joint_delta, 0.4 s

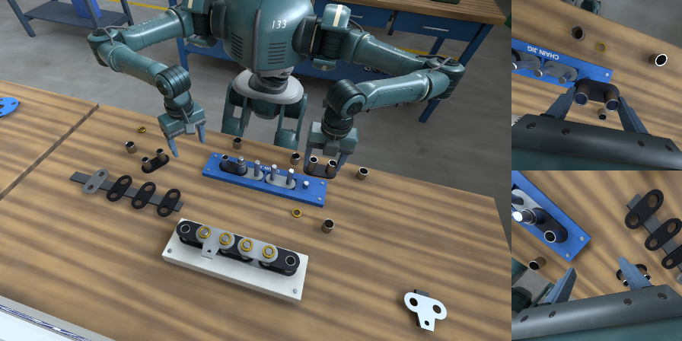R joints 89 32 -83 101 -90 95 13, 449 -104 108, 1 1 -100, 83 -56 0, 78. L joints 98 62 -90 113 -84 95 -124, 415 274 132, -1 1 -100, -8 100 1, 74. Torso joints 375. Base. Camera 908 215 673, -60 -15 -78, -29 96 4

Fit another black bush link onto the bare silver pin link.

R483640482502487475323512 L498424485490503473522489
